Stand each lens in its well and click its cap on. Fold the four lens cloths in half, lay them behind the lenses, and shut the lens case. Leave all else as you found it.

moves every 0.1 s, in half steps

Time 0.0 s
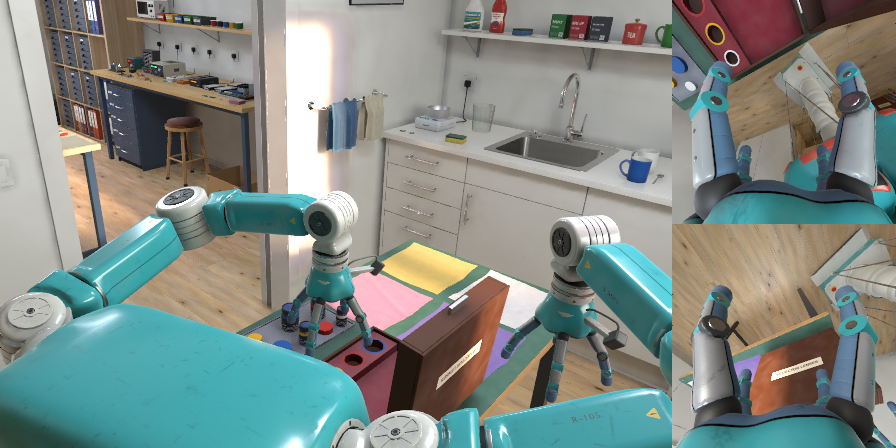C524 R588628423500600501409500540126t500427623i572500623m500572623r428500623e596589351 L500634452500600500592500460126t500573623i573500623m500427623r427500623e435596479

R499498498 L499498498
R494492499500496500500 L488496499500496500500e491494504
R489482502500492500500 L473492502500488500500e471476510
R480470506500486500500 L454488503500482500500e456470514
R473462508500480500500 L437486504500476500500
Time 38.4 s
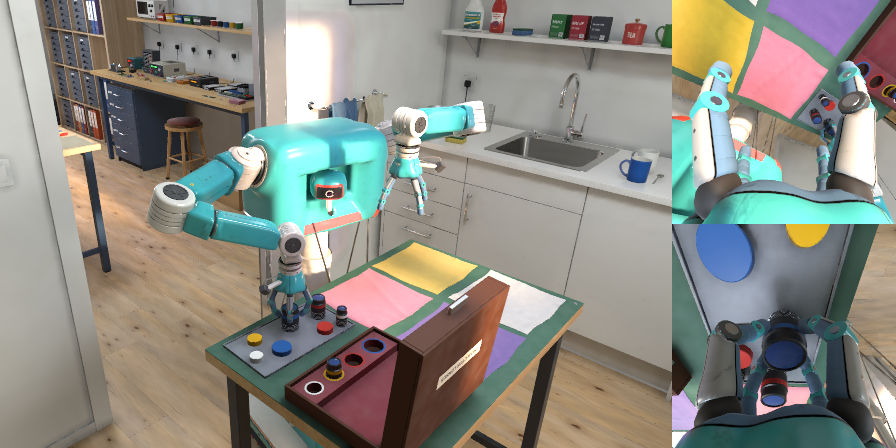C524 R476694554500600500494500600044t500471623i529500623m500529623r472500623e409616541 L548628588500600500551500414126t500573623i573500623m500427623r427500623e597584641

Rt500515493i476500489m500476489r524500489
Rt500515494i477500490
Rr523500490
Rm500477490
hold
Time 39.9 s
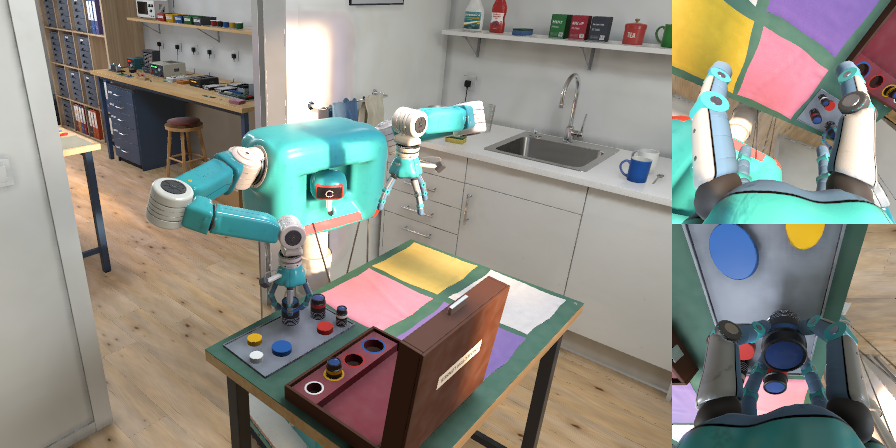C524 R476688554500600500494500600042t500472622i528500623m500528623r473500623e408613541 L548628588500600500551500414126t500573623i573500623m500427623r427500623e597584641

R516428493
R530432487
R540446481e533476491
R546464478
R551482477
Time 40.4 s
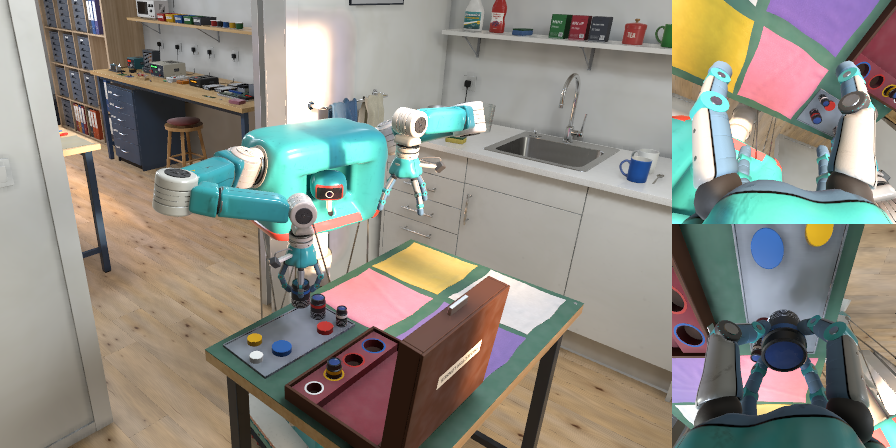C524 R485673550500600500494500600042t500472622i528500623m500528623r473500623e414606539 L548628588500600500551500414126t500573623i573500623m500427623r427500623e597584641

R553494476
R558498473
R563498470
R565496468
R567496469
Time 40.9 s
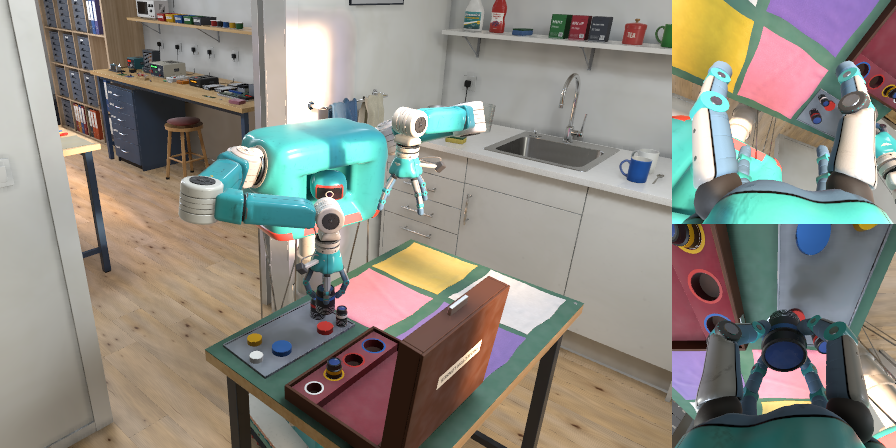C524 R501672542500600501494499600042t500472622i528500623m500528623r473500623e429610536 L548628588500600500551500414126t500573623i573500623m500427623r427500623e597584641

R567496469
R565498468
R563496470
R560498471
R558504473
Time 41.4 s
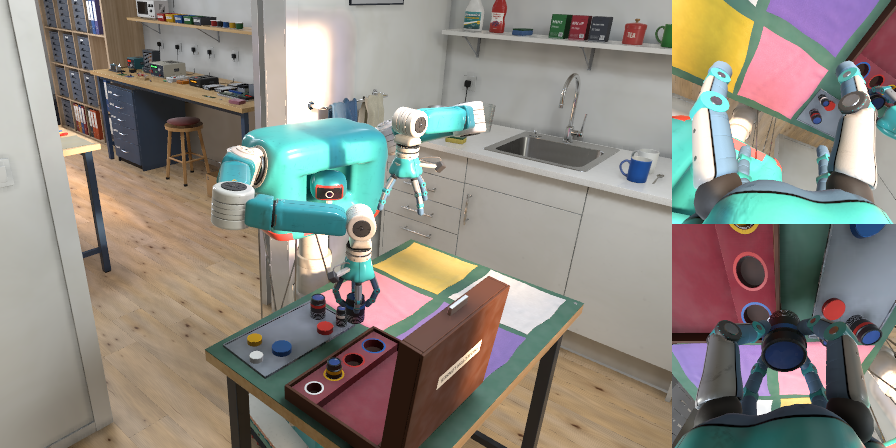C524 R519672533500600501494499600042t500472622i528500623m500528623r473500623e447612536 L548628588500600500551500414126t500573623i573500623m500427623r427500623e597584641

R555516474
R544532480
R532546485
R516544493
R504532499
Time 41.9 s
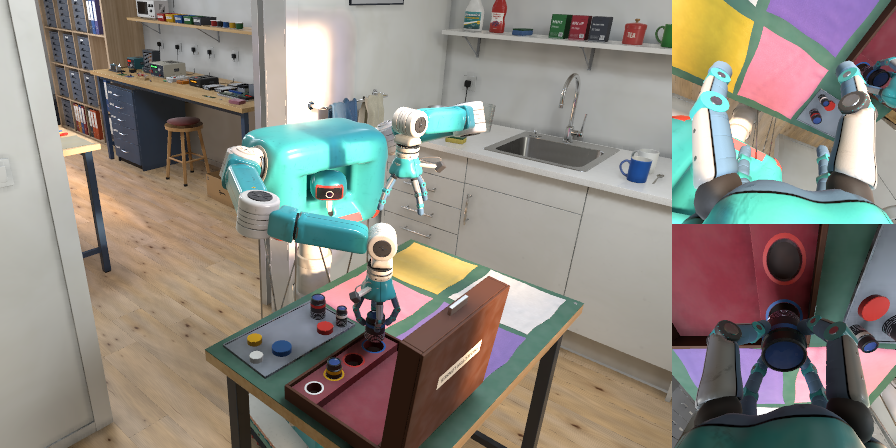C524 R530682528499600501494499600042t500472622i528500623m500528623r473500623e459619539 L549628588500600500551500414126t500573623i573500623m500427623r427500623e597584641

R498514501
R498502501
hold
hold
hold
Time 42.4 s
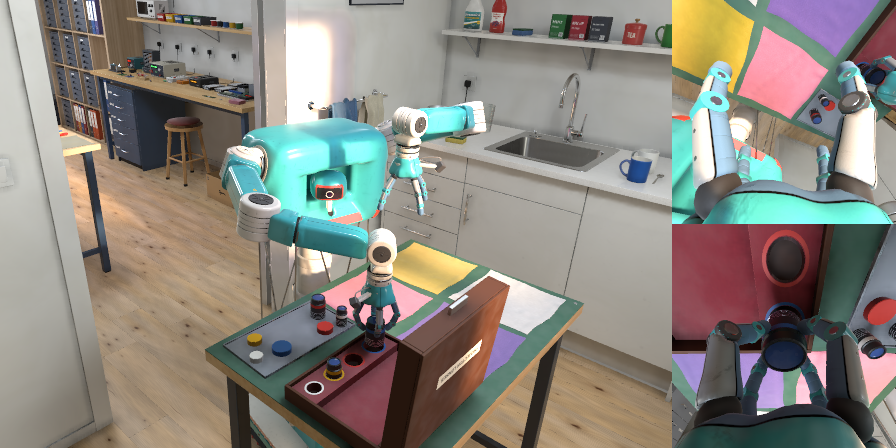C524 R530685528500600501494499600042t500472622i528500623m500528623r473500623e459620539 L548628588500600500551500414126t500573623i573500623m500427623r427500623e597584641

hold
R497500503
R497504503
R497506503
R499506504
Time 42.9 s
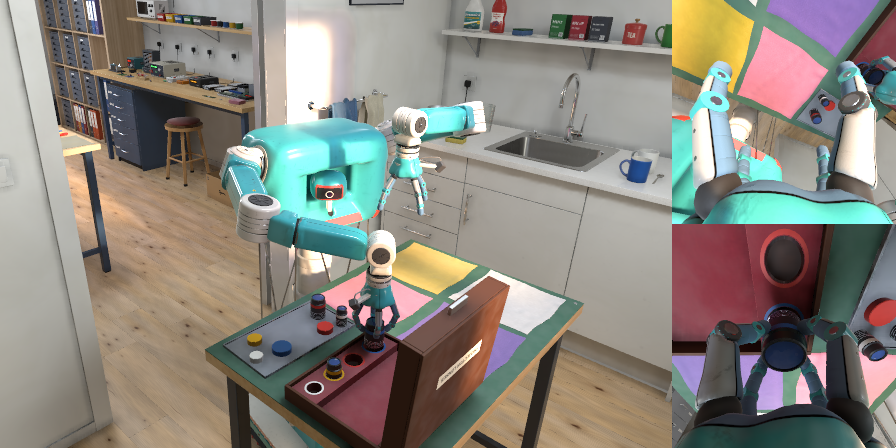C524 R530686528500600501494499600042t500472622i528500623m500528623r473500623e458621539 L548628588500600500551500414126t500573623i573500623m500427623r427500623e597584641

R500508502
R500508502
R500508502
R498506501
R498506501
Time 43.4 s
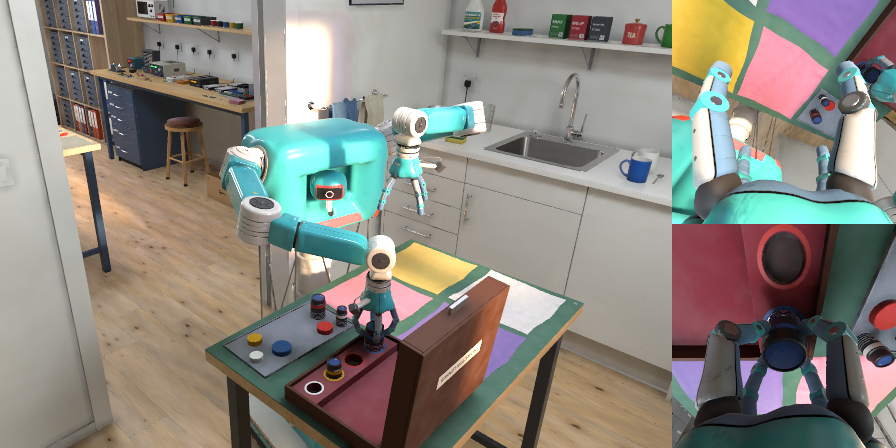C524 R530689528500600501494499600042t500472622i528500623m500528623r473500623e459623539 L548628588500600500551500414126t500573623i573500623m500427623r427500623e597584641

R500508502
R500508502
R500506502
R498506501
R498508501
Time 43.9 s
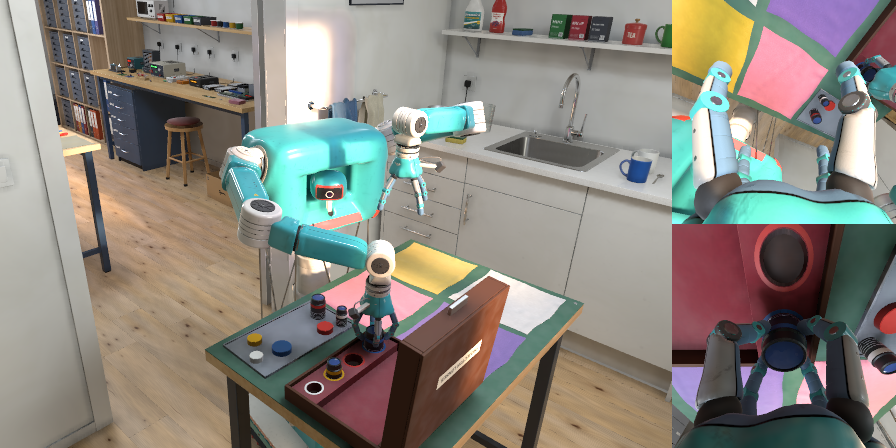C524 R530692528500600501494499600042t500472622i528500623m500528623r473500623e459624539 L548628588500600500551500414126t500573623i573500623m500427623r427500623e597584641

R500506502
R500496502
hold
hold
hold
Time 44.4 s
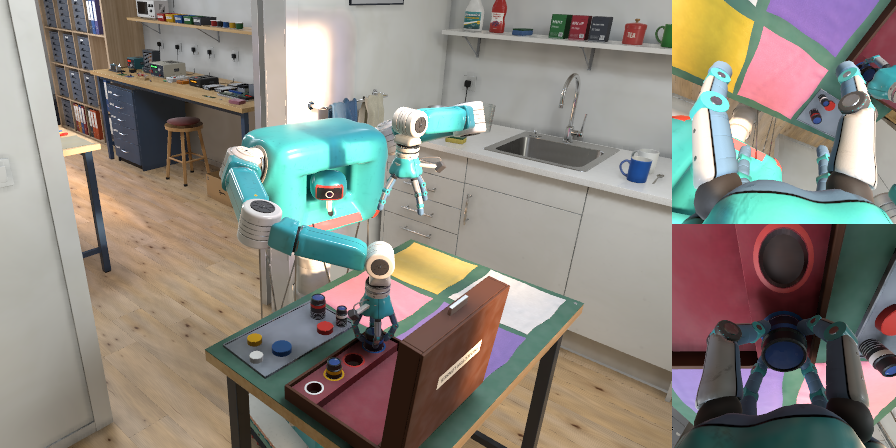C524 R530693528500600501494499600042t500472622i528500623m500528623r473500623e459625539 L548628588500600500551500414126t500573623i573500623m500427623r427500623e597584641

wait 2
Rt500513495i479501492m500479492r521501492
Rt500506498i490500497m500490497r510500497
Rt500499500i501500500m500501500r499500500
Rt500498500i502500500m500502500r498500500
Rt500497500i503500500m500503500r497500500
Rt500497500i503500500m500503500r497500500
Rt500493500i507500500m500507500r493500500
Rt500495500i506500500
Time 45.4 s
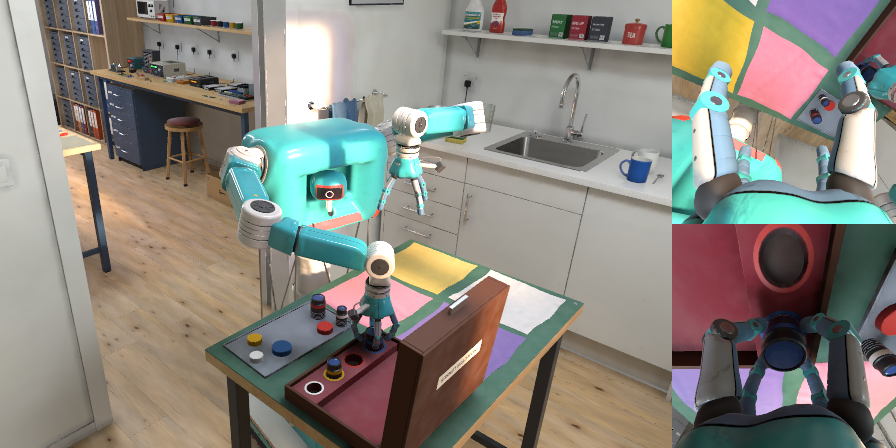C524 R530693528500600501494499600052t500467623i533500623m500532623r468500623e459624539 L548628588500600500551500414126t500573623i573500623m500427623r427500623e597584641

Rt500496500r495500500
hold
hold
hold
R500480502
R500460502498500500500
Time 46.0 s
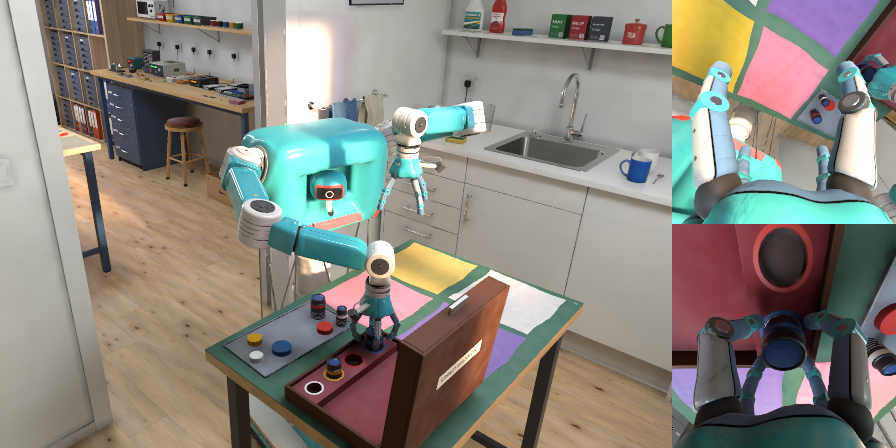C524 R530692528500600501494499600060t500463623i537500623m500537623r463500623e459624539 L548628588500600500551500414126t500573623i573500623m500427623r427500623e597584641

R497450503
R489450510
R475456529
R460466546
R452478554
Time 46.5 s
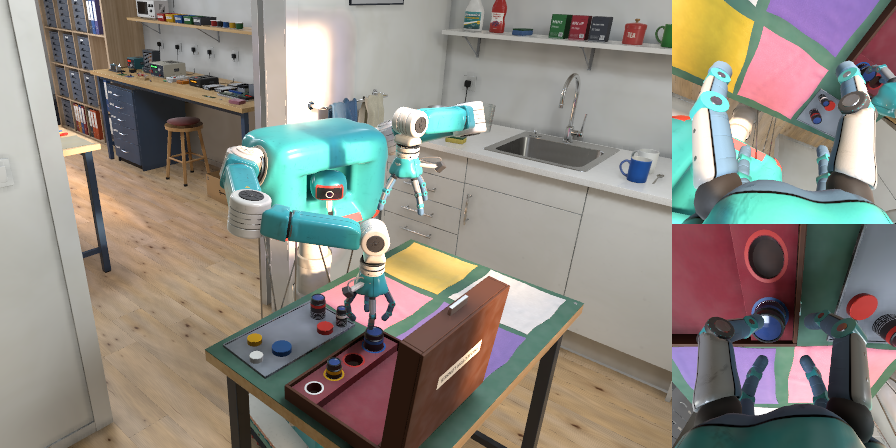C524 R525680534500600499494501600060t500463623i537500623m500537623r463500623e452617537 L548628588500600500551500414126t500573623i573500623m500427623r427500623e597584641

R450488556
R452494554
R455496553
R455496553
R454498555
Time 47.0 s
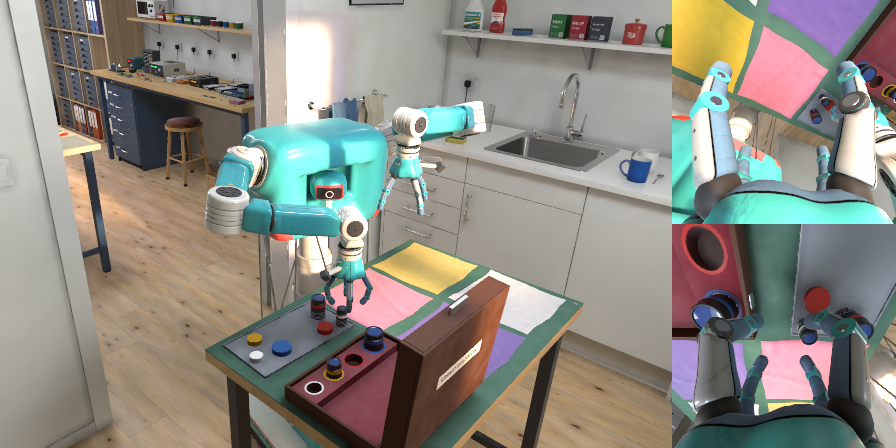C524 R512679548500600499494501600060t500463623i537500623m500537623r463500623e441615536 L548628588500600500551500414126t500573623i573500623m500427623r427500623e597584641

R455498553
R455498551
R456500549
R457504550
R457520550
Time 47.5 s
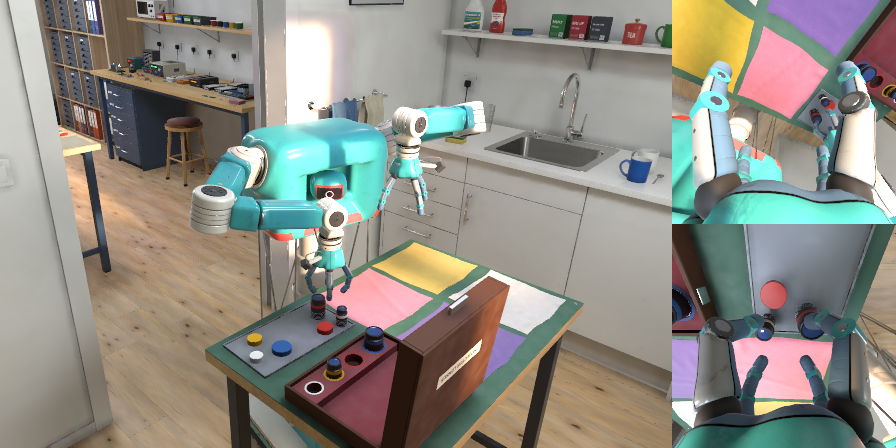C524 R500680562500600499494501600060t500463623i537500623m500537623r463500623e433615536 L548628588500600500551500414126t500573623i573500623m500427623r427500623e597584641

R461536544e484518500
R475548529e494526501
R489552514e500530500
R497546505
R500534502
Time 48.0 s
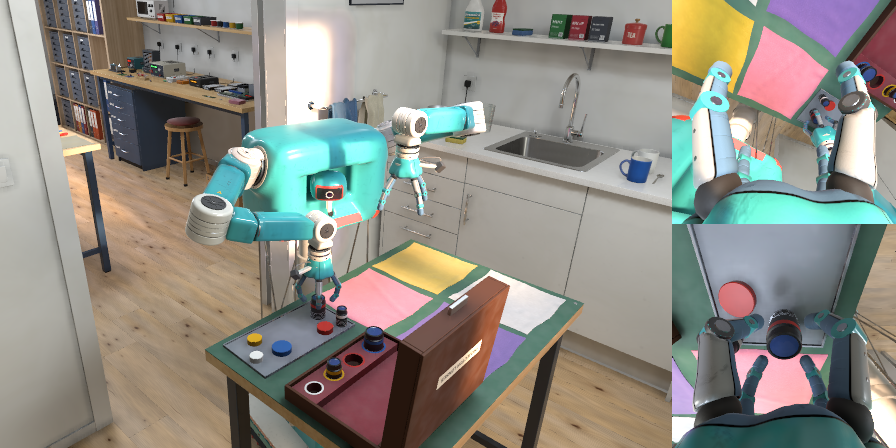C524 R494693568500600500494500600060t500463623i537500623m500537623r463500623e431622536 L548628588500600500551500414126t500573623i573500623m500427623r427500623e597584641

R500516500
hold
R500498502
hold
Rt500503500i496500500m500495500r504500500
Rt500504500i495500500r505500500
Rt500504500i495500500m500495500r505500500
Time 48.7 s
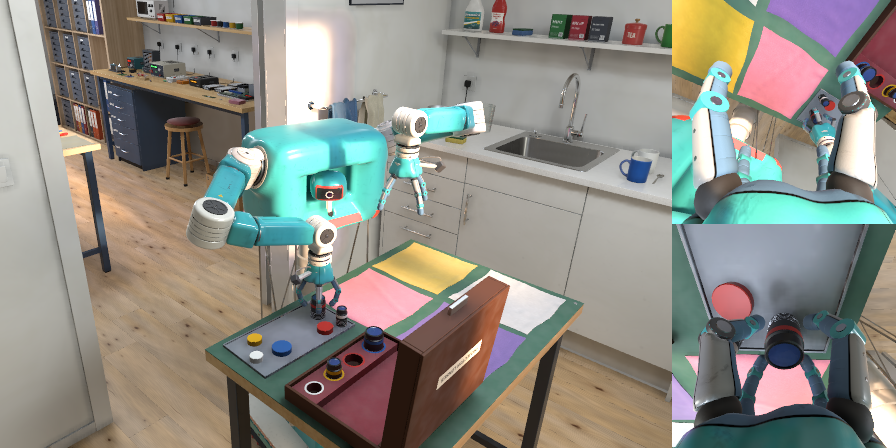C524 R494695568500600500494500600056t500465623i535500623m500534623r465500623e431623536 L548628588500600500551500414126t500573623i573500623m500427623r427500623e597584641

Rt500504500i495500500m500495500r505500500
Rt500504500i495500500m500495500r505500500
Rt500504500i495500500m500495500r505500500
Rt500504500i495500500m500495500r505500500
Rt500504500i495500500m500495500r505500500
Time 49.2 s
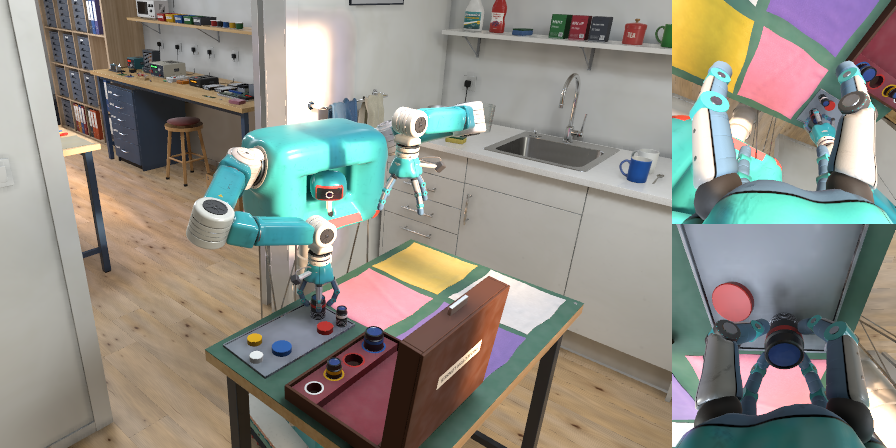C524 R494695568500600500494500600043t500471623i528500623m500528623r472500623e432623536 L548628588500600500551500414126t500573623i573500623m500427623r427500623e597584641

Rt500504500i495500500m500495500r505500500
Rt500504501i499500500m500497500r505500500
Rt500502499i495500498m500495498r505500498
Rt500508497i486500494m500486494r513500494
Rt500513494i478500490m500478490r520500490
Rt500510496i483500493m500483493r516500493
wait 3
